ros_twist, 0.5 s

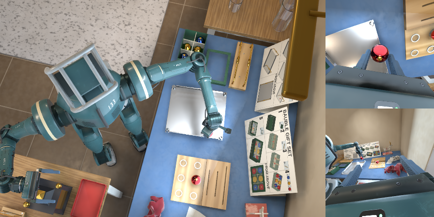R 310 -301 406, 48 88 -7, 88 -48 6, 110. L 339 462 146, 1 -1 -100, 44 -90 1, 51. Base. Camera 623 63 1802, -29 14 -95, 44 90 0

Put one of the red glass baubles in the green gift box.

right_twist: {linear: {x: 0.000, y: 0.000, z: 0.000}, angular: {x: 0.00, y: 0.00, z: 0.00}}
right_gripper: {position: 0.110}
left_twist: {linear: {x: -0.183, y: 0.123, z: -0.002}, angular: {x: 0.02, y: 0.00, z: 0.54}}
left_gripper: {position: 0.048}
cmd_vel: {linear: {x: 0.000, y: 0.000}, angular: {z: 0.000}}
